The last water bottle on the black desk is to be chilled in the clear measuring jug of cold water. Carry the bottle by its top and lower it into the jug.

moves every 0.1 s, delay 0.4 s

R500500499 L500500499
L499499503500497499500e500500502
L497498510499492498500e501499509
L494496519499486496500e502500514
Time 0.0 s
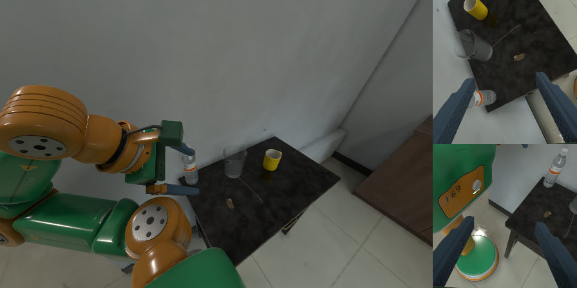C539 R555550246430562535546501589080e577533183 L487565304544579542515540410080e426554276

L492495527498481495500e503496514
L491495533498476493500e502494508
L490496536498473493500e502492508
L490498535498472493500e502492509
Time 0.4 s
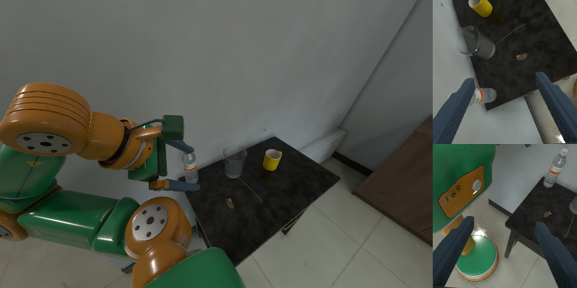C539 R555550246430562535546501589080e577533183 L486564307542579545523539411080e426554277

R499500499 L490500535498472492500e503491508
L489504535499472492500
L489507534499471493500
L489511532498471493500
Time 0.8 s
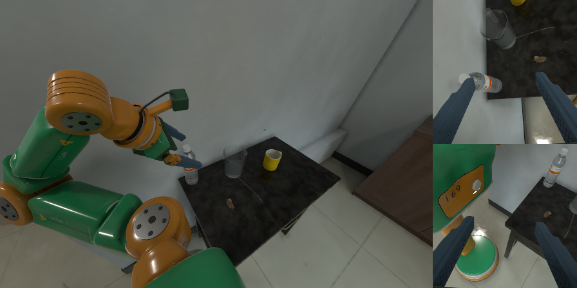C539 R555550246430562535546501589080e577533183 L482562321532578554555531423080e427552282

L490515531498472492500
L490519530499473492500
L491523529499473493500
L491527527498473493500
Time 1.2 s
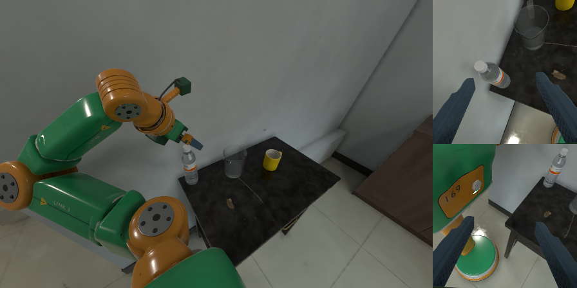C539 R555550246430562535546501589080e577533182 L478565336515578561585521451080e429548285

L491531525498473493500
L492530521498475493500
L494528516499479494500
L495522510500484496500
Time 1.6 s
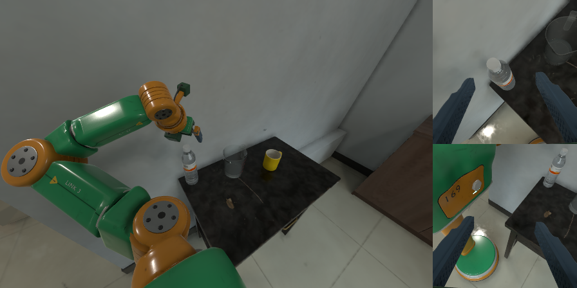C539 R555550246430562535546501589080e577533182 L474574349499579561599510488080e431544290

L496516505500489497500
L498509502500494498500
hold
L499501499500499500500
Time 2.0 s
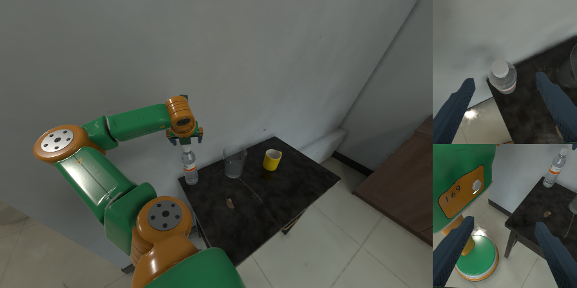C539 R555550246430562535546501589080e577533182 L471587358486582556598502522080e436543298

hold
hold
L500499498
L500501499500501500492
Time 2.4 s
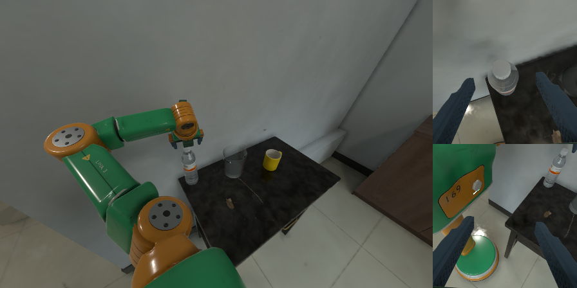C539 R555550246430562535546501589080e577533182 L470590359483582554595500530080e437544300

L497508503
L494515508501502500492
L494519511501503500492
L495518511501503500492
L497515509501502500492
L498509506501502500492
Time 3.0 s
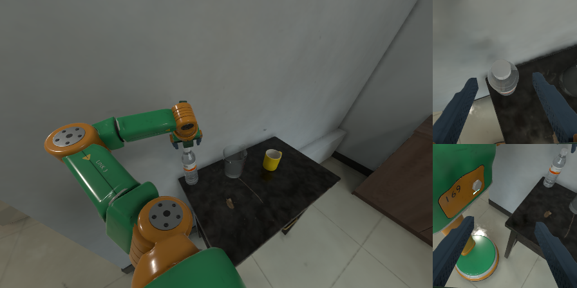C539 R555550246430562535546501589080e577533182 L470592360483582554596500529072e437544300

L499504502501501500492
hold
hold
L500499499500500500492
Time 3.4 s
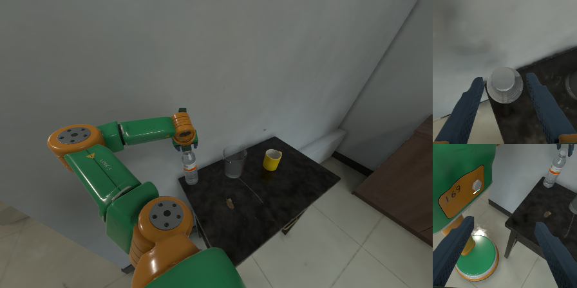C539 R555550246430562535546501589080e577533182 L468599365485582556597500526056e437544300

hold
L500500499500500500492
hold
L500499498500500500492
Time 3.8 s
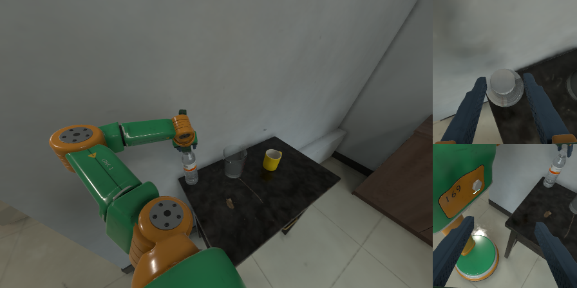C539 R555550246430562535546501589080e577533182 L467601366485581556597500525048e437544301

hold
hold
hold
L499499498500500500492
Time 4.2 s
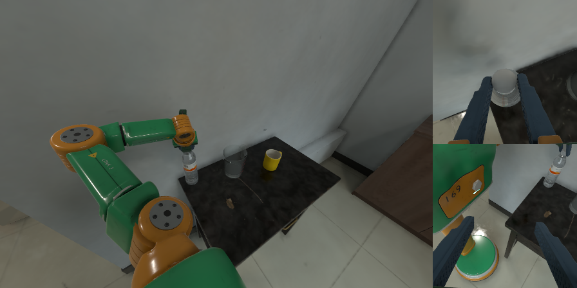C539 R555550246430562535546501589080e577533182 L467601366485581556597500525032e437544301

hold
L500499499
hold
hold
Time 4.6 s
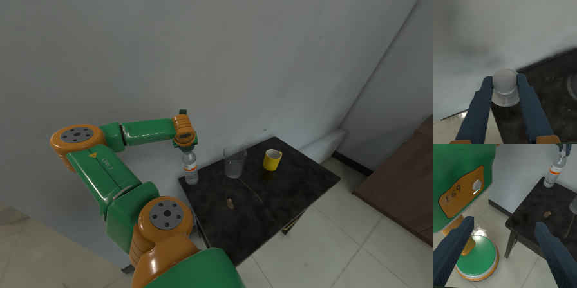C539 R555550246430562535546501589080e577533182 L468601366485582556597500525030e437544301

hold
hold
L500499497
L500498497
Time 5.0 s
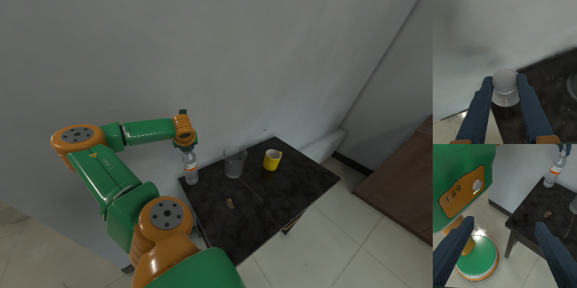C539 R555550246430562535546501589080e577533182 L468601366485582556597500525030e437544301

hold
hold
hold
L499491498
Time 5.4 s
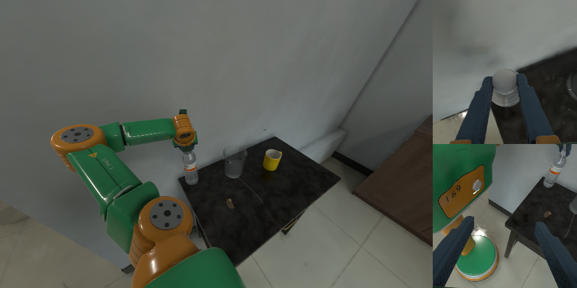C539 R555550246430562535546501589080e577533182 L468601366485582556597500525030e437544301

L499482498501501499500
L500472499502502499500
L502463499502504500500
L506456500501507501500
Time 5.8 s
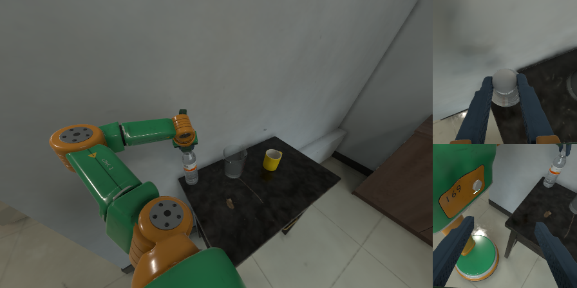C539 R555550246430562535546501589080e577533182 L468601366485582556597500525030e437544300

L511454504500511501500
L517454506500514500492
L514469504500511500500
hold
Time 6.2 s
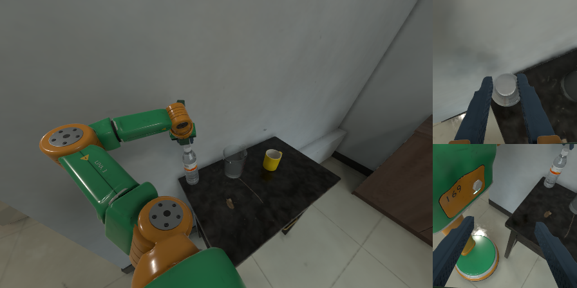C539 R555550246430562535545501589080e577533182 L468590366488581557598499522031e436543299

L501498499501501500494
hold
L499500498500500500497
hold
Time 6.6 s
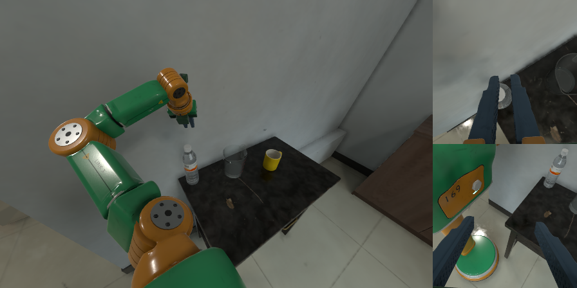C539 R555551246430562535546501589080e577533182 L474573368498582557600499505014e439542302

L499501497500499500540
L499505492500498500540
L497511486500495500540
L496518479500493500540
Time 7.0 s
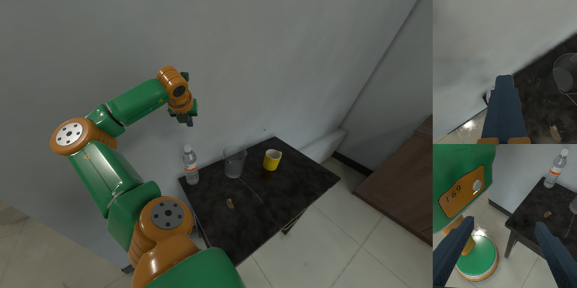C539 R555550246430562535546501589080e577533182 L474572368498581558600499504000e439542302

L495524476500491500540
L494526479500491500500
L495524485499492500500
L496519493499494500500
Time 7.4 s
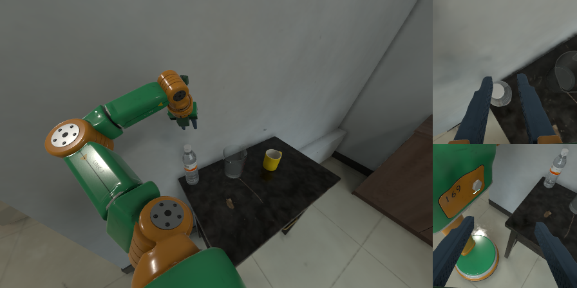C539 R555550246430562535546501589080e577533182 L473575365496581558600500508040e438542300

L497513499499496500500
L498506500
hold
hold
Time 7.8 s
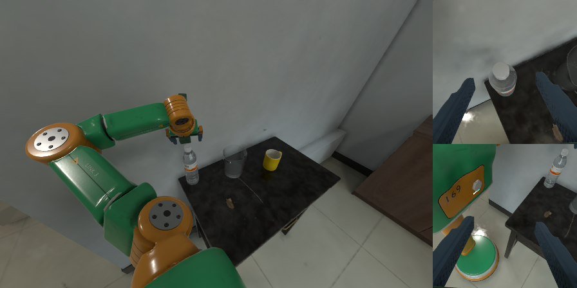C539 R555550246430562535545501589080e577533183 L471585358488581558598500521080e435541297

L499500499500500500495
L499505503
L498511507500500500492
L496516511500500500492
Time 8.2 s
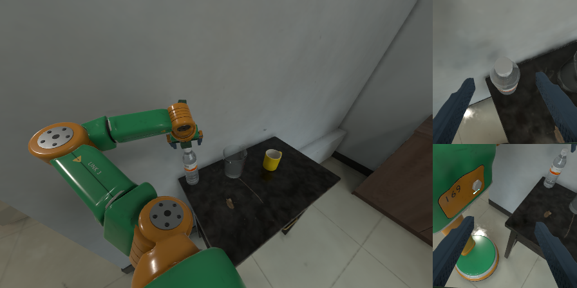C539 R555550246430562535546501589080e577533182 L470589357486581556597500524080e436541297

L496519512500500500492
L497518511500500500492
L497514509500500499492
L498510507501500499492
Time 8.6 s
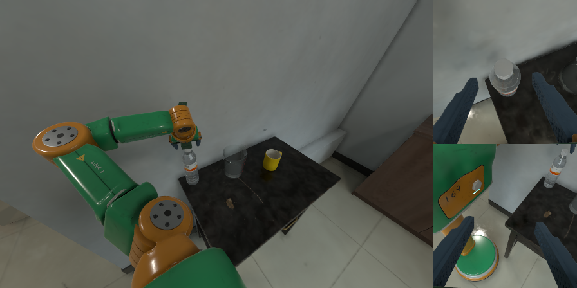C539 R555550246430562535546501589080e577533182 L470592360486581556597500524067e436542298

L498507504501500500493
L499503501
hold
hold
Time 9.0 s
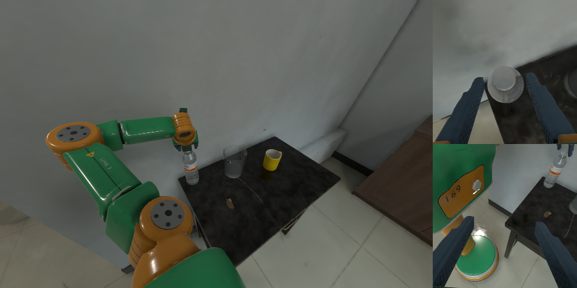C539 R555550246430562535546501589080e577533182 L468599365486582556597500525051e437543300

L500500499500500500492
hold
L499499498500500500492
L499499498
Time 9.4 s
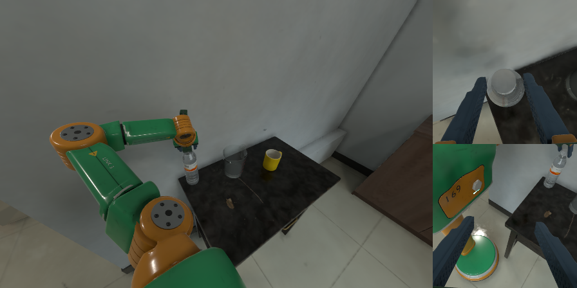C539 R555550246430562535546501589080e577533182 L468601366486581556597500525048e438543301

L500499499500500500492
hold
hold
hold
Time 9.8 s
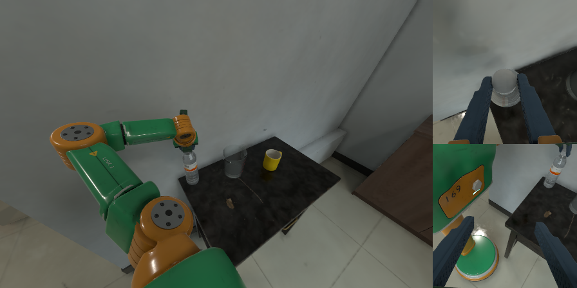C539 R555550246430562535546501589080e577533182 L468601366485581556597500525032e438543301

L500492499501501499492
L501484499
L501473499501502500500
L502462498501504500500
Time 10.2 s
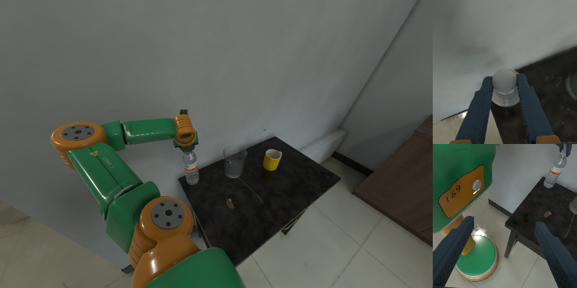C539 R555550246430562535546501589080e577533182 L468601366485582556597500525030e438543301

L506453499501507500500e500500500
L510449501502511500500
L516449504502514500500
L522449507502516501500
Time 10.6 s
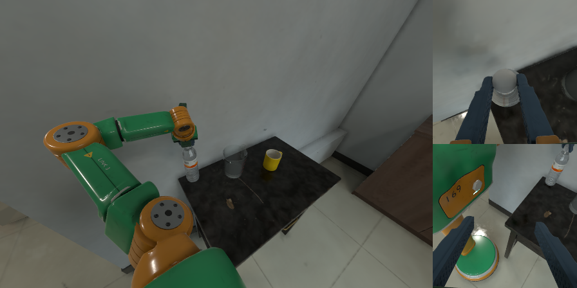C539 R555550245430562535546501589080e577533181 L469593366488582556598500522030e437542299

L529453508502518500500
L533460508502518499500e523498522
L536468508502517499500e522489515
L537475508502517499500e521479508
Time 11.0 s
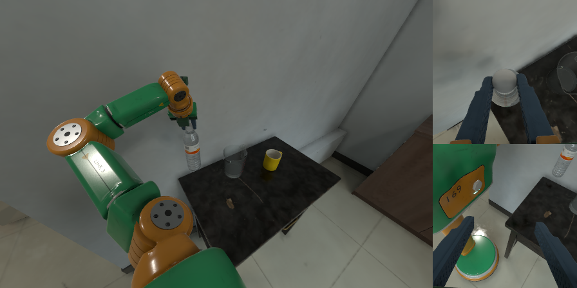C539 R555550246430562535546501589080e577533182 L474572367498582557600500505030e439542301

L543480509502517499500e523472503
L549484511502516499500
L550490511502514499500
L547495511502511499500
